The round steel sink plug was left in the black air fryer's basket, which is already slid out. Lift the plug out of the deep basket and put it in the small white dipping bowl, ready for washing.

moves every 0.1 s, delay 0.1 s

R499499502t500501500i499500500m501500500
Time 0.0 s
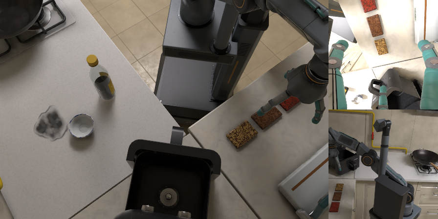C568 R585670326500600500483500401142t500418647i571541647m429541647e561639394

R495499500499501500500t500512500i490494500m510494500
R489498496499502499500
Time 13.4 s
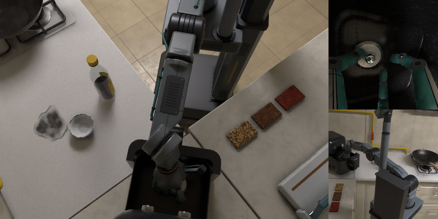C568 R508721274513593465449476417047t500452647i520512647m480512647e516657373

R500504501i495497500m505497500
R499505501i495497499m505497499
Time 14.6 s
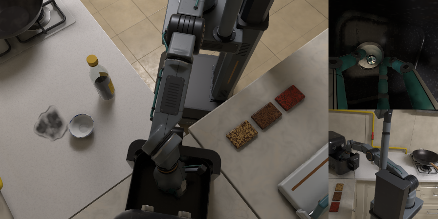C568 R508721274514593466449477417023t500455646i506503647m493503647e516658372

Rt500517497i480490486m520490486
Rt500516497i479490486m520490486
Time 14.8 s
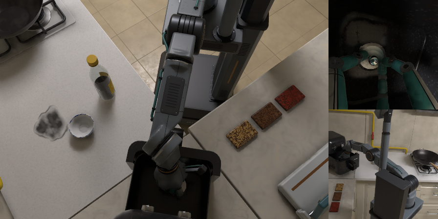C568 R509722274514593466449477417016t500463645i505498645m494499645e516658372

Rt500512497m521492487
Rt500511498i478492487
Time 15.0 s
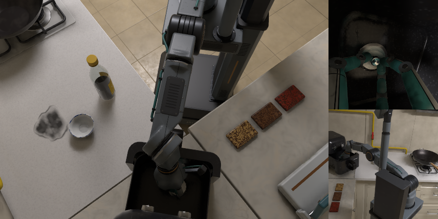C568 R509722274514593466449477417015t500465645i505498645m495498645e516658372

Ri478492486m522493486
R498501500t500511497i477492485m523492486
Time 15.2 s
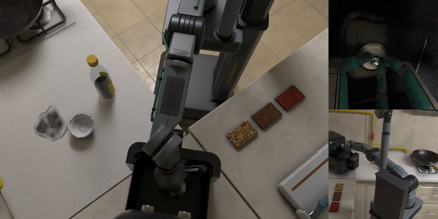C568 R508722274514593465449477417014t500466645i505498646m495498645e516658373

R498500501t500512497i476492485
hold
R498499501i475491484m524492484
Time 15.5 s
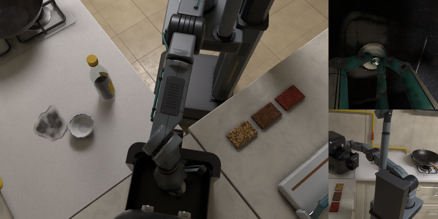C568 R508722274514593465449477417014t500466645i505498646m495498646e516657373

Rt500513497m524491484
hold
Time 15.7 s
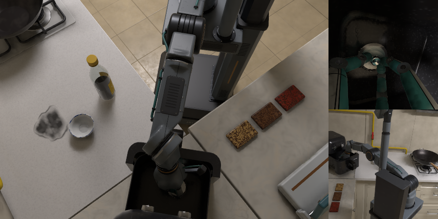C568 R508722274513593465449476417014t500466645i505497647m495498647e516657373

R499499501t500513496i475491483m525491483
hold
